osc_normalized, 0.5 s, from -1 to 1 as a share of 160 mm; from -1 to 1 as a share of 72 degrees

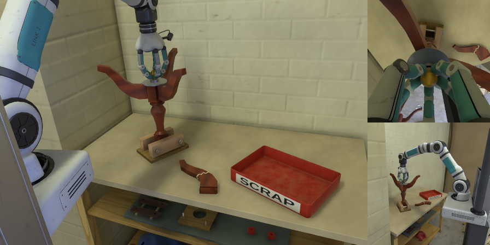R 659 -130 322, 0 0 -100, -100 -2 0, 23, tips 0 -19 145, 18 -6 146, 12 17 145, -11 15 146, -18 -6 146. Base. Camera -384 -452 626, 89 19 -42, 17 -98 -8

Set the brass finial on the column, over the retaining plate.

[-0.003, -0.002, -0.001, -0.001, -0.001, 0.024, 0.66, -0.006, -0.096, 0.043, 0.161, -0.039, 0.088, 0.063, 0.103, 0.055, -0.081, 0.126, 0.074, -0.116, -0.038, 0.062, 0.000, 0.000, 0.000]
